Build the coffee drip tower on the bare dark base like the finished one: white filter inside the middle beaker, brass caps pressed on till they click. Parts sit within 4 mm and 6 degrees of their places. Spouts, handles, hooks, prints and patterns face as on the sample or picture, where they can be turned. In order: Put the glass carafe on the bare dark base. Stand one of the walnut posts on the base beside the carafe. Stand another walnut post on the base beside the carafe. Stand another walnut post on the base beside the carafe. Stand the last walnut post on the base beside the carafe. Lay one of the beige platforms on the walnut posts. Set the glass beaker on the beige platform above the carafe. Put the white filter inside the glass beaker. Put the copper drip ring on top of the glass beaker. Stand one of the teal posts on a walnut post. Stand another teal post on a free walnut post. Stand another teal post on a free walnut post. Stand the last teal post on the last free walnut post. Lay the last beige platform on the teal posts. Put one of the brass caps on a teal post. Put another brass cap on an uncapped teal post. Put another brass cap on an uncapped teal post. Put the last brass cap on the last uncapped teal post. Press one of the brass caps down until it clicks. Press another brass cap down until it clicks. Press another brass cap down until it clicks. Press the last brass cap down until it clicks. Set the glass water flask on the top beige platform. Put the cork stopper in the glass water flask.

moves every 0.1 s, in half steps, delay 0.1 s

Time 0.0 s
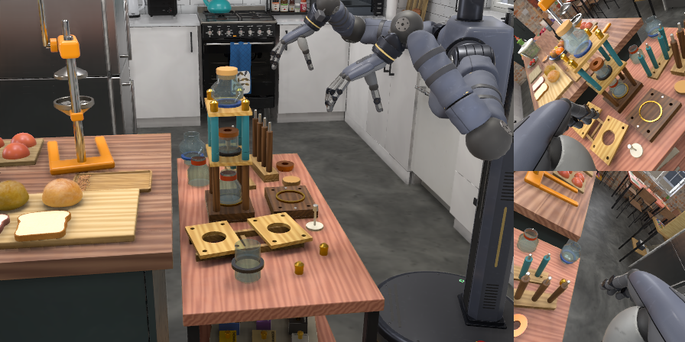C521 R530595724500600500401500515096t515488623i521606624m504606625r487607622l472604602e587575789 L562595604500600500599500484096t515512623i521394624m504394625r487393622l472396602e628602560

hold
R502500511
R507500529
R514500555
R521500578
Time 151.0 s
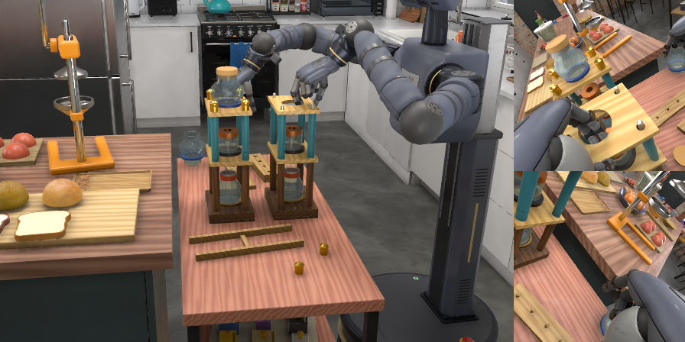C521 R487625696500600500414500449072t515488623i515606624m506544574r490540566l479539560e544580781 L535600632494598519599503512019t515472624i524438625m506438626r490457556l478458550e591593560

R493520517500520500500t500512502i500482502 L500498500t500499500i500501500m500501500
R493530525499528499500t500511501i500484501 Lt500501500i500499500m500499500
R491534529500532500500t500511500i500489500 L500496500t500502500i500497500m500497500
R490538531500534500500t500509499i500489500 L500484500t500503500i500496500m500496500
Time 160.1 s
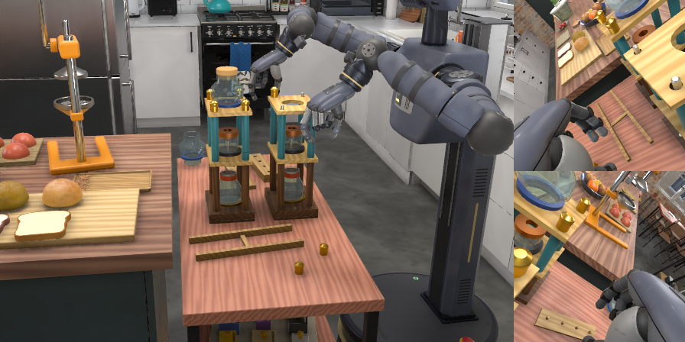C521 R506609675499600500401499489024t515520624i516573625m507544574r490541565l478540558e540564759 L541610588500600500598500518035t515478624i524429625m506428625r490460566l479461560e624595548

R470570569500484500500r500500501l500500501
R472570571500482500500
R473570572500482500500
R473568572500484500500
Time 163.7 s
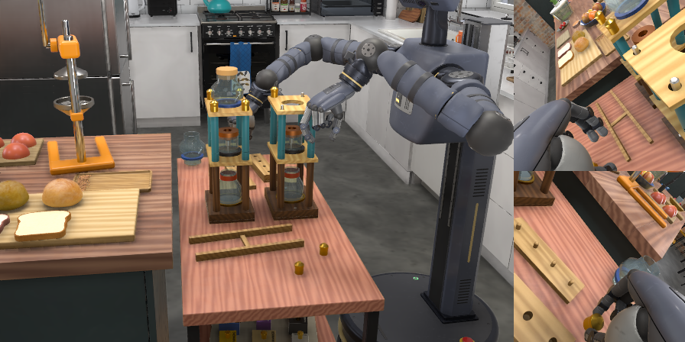C521 R490658719500600500414500449008t515529624i516560625m507544570r490540561l479540556e555593797 L541610589500600500598500518035t515478624i524429625m506428625r490460566l479461560e624595548

R541426434e482466476
R542430433499500499500m500500497r500501497l500501498e479466470
R541428432e477464465
R541428432m500500497l500501498e477462462
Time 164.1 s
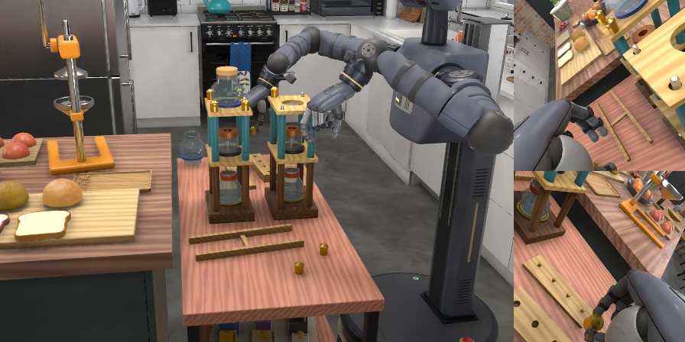C521 R499641705500600500414500449008t515529624i516560625m507544566r490540558l479540553e551585792 L541610589500600500598500518035t515478624i524429625m506428625r490460566l479461560e624595548

R539428433e477458456
R539426433m500501498r499501499l500501499
R539426433
R541428434
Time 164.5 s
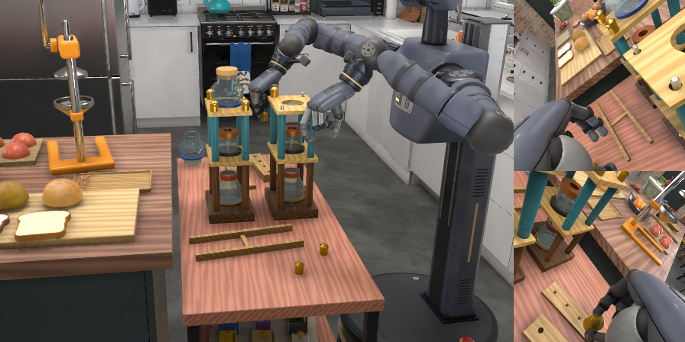C521 R509623688500600500414500449008t515529624i516560625m507545563r490542556l478542551e546576782 L541610588500600500598500518035t515478624i524429625m506428625r490460566l479461560e624594548

R542426433
R542428433
R541430432
R541430432
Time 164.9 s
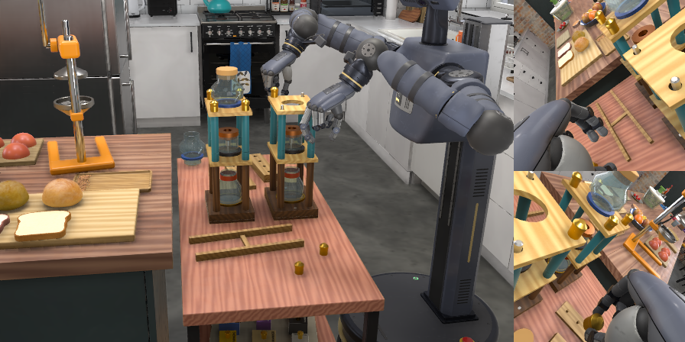C521 R518607673500600500414500449008t515529624i516560625m507545563r490542556l478542551e542566769 L541610588500600500598500518035t515478624i524429625m506428625r490460566l479461560e624594548

R541430432e506446431
R541430432
R539434433
R538444437
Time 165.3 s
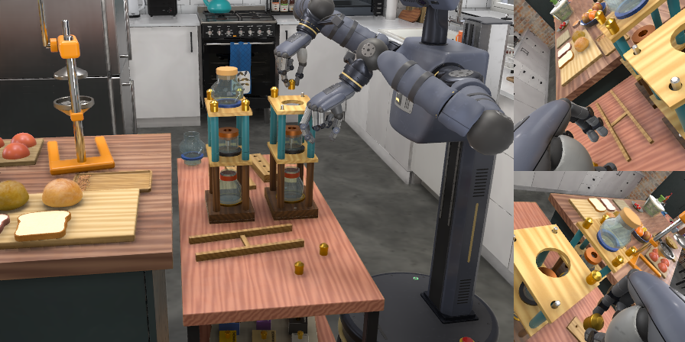C521 R527591657500600500414500449008t515529624i516560625m507545563r490542556l478542551e543554753 L541610588500600500598500518035t515478624i524429625m506428625r490460566l479461560e624594548

R528464451
R517484468
R508506488
R503520497
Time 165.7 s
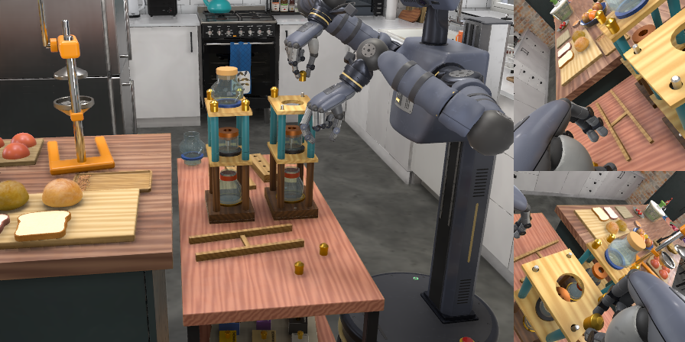C521 R532585648500600500414500449008t515529624i516560625m507545563r490542556l478542551e545548741 L541610588500600500598500518035t515478624i524429625m506428625r490460566l479461560e624594548

R499516501
hold
hold
hold
R501512499501500501500
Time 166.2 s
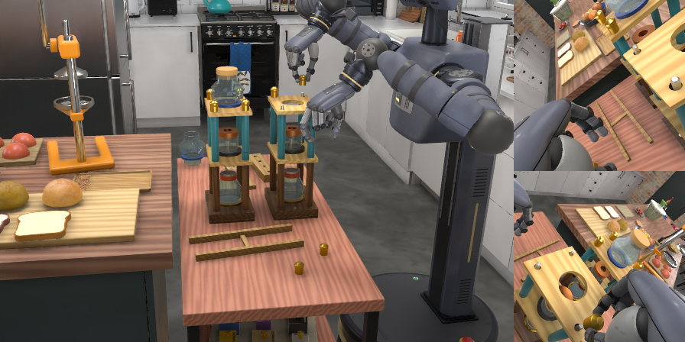C521 R532588648500600500414500449008t515529624i516560625m507545563r490542556l478542551e545549741 L541610588500600500598500518035t515478624i524429625m506428625r490460566l479461560e624594548

R503526497504500502500
R503528497
R501522499
R500520500
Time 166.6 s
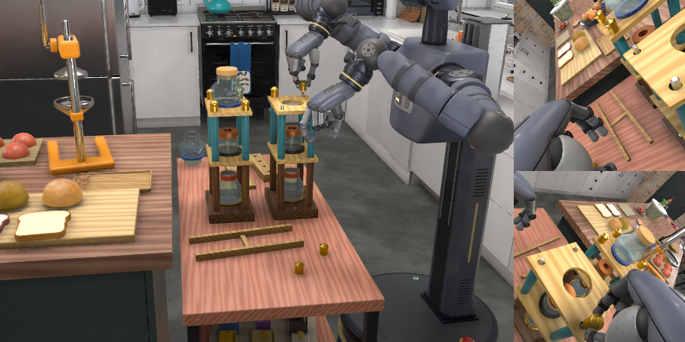C521 R533592647499600501414500448008t515529624i516560625m507545563r490542556l478542551e544550740 L541610588500600500598500518035t515478624i524429625m506428625r490460566l479461560e624594548

R500518503
R501510501
R500502500
R500502500
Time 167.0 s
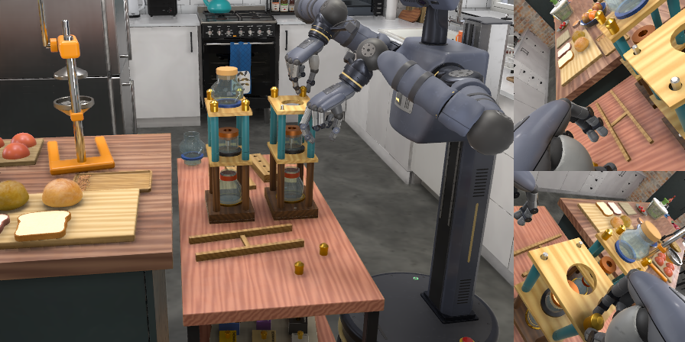C521 R533595647499600501414500449008t515530624i516560625m507545563r490542556l478542551e543552740 L541610589500600500598500518035t515478624i524429625m506428625r490460566l479461560e624594548

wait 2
Lt499504501i499495501m499504498
Lt499514502i497483502m499517487
Rt502510497i501491497r500501499 Lt499525500i494473500m499528467
Lt500528498i493474497m500522459
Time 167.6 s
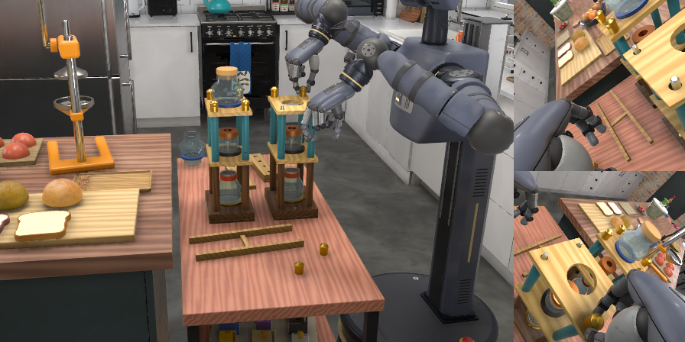C521 R533595647499600501414500449008t515530624i516560625m507545563r490542556l478542551e543552740 L541610588500600500598500518040t515483626i523422627m506435621r490460566l479461560e624594548

Lt501521497i495483496m501510466
Li497492498m501502485
Lm501501494
Lm500500497
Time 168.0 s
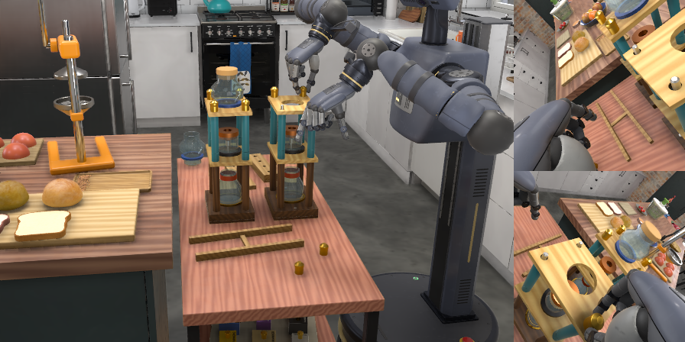C521 R533595647499600501414500448008t516530623i516560625m507545563r490543556l478542551e543552740 L541610588500600500598500518071t515512623i516394624m506457578r490460566l479461560e624594548

Rt501507498i501493498 L499502499t500497501i500504501
R500500500t500503499i500498499 L498508491500502500500t500489501i500510501
R500498500t500499500i500501500 L494518481i500512500
Rt500498500i500502500 L491530468500506500500t500488500
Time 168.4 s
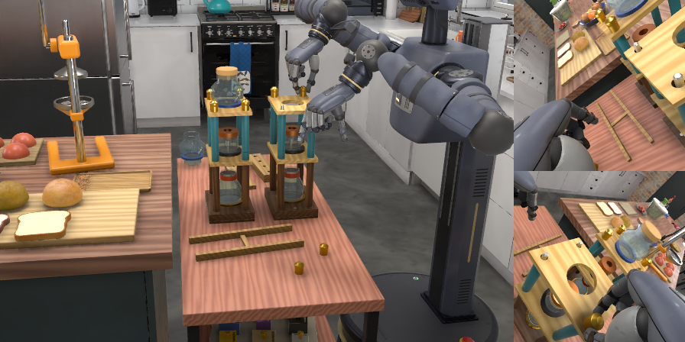C521 R533595647499600501414500448009t515529623i516561625m507545563r490543556l478542551e543552740 L540611587500600500599500517060t515505625i515404626m506457575r490460566l479461560e625594548

R500496500t500497500i500503500 L487542458500508500500t500489500i500510500
R500482500t500497500i500503500 L485550450500508500500t500487500i500513500
R499466501 L482554444500510500500t500487500i500513500
R497464508t500500501i500504500m500499505r500498503l500500502 L482556441500512500500t500489500i500510500
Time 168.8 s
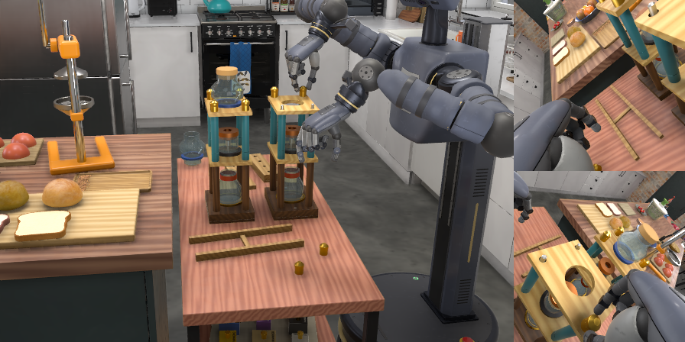C521 R533594647499600501414500448014t515526624i516564625m507545563r490543556l478542551e544551740 L538619579500600500599500512041t515493624i515416626m506457575r490460566l479461560e631596547

R490474519m500498507r500498506l501498505 L482556441499510501500t500492500
R478496541m500498508r500499504l501497505 L482558444499510501500t500498500
R464516564t500499500m499500506r500501505l501498505 L481556445500510500500t500498500
R454528581t500499500i500501500m499501504r500500505l500500503 L482556447500510500500i500504500m500500499
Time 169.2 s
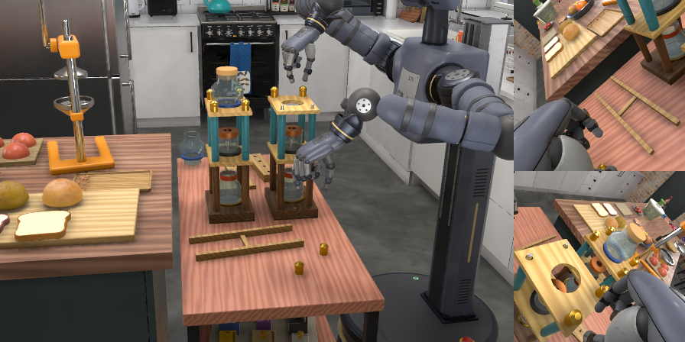C521 R529589654499600501414500448015t515526624i516568625m507543571r490541561l479540556e544550744 L533634564500600500600500502026t515482624i516426626m506457575r490460566l479461560e635597547

R451536586m500500502l500500502e499534589 L482558447499510501500t500492498i500510498m500500497r500499498l500500498
R451540586499500499500m500500502r500499503l500500502e505536590 L483558445499510501500t500499500i499500500m500499500r500499500l500499500
R451540586 L483560445500510500500m500500501r500500501l500500501
R449540588 L483560448500512500500r500500501l500500501
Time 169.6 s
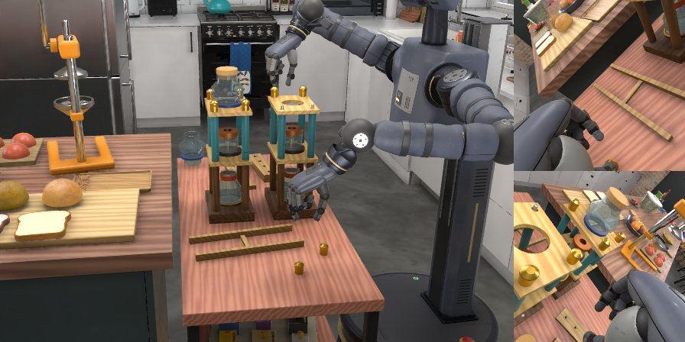C521 R520596670500600501414500449016t515525624i516569625m506543573r490540565l478539559e544558763 L530645553500600500600500495018t515477624i515432625m506457573r490460565l479461559e633599547

R451542586500502500500 L484560452500512500500
R453540582 L489554467499510501500
R456538577 L494546481499508501500
R468528560 L499534490
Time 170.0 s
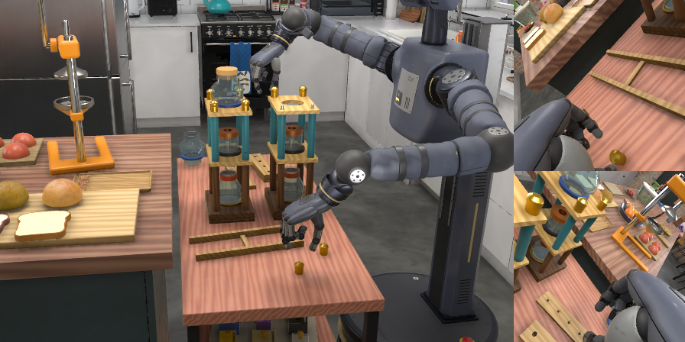C521 R507606691500600500414500449016t515525624i516569625m506543574r490540566l478539560e547568780 L526660543500600500599500486023t515480624i515427626m506457574r490460566l479461560e628604548

R479518540 L500524497500502500500
R489508518 L501514499
R496502504500500500500
R500500500
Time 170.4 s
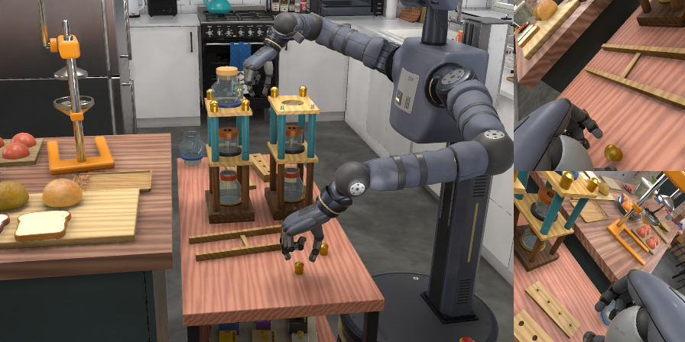C521 R503610699500600500414500449016t515525624i516569625m506543574r490540566l478539560e550573787 L526664542500600500599500484023t515480624i515427626m506457574r490460566l479461560e627606549

hold
hold
hold
L499508501t500494500i500506500
L497518503
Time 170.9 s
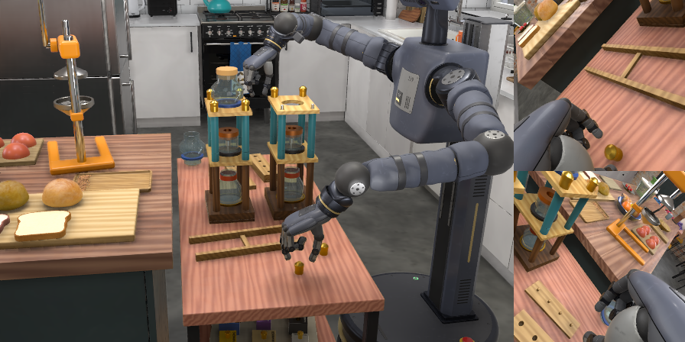C521 R503610699500600500414500449016t515525624i516569625m506543574r490540566l478539560e550573787 L526664542500600500599500484023t515480624i515427626m506457574r490460566l479461560e627606549

L499522501499500501500t500494500i500506500
L500522500t499495500i500506500
L500518500t499496500i500506500
L499512501t500496500i501507500
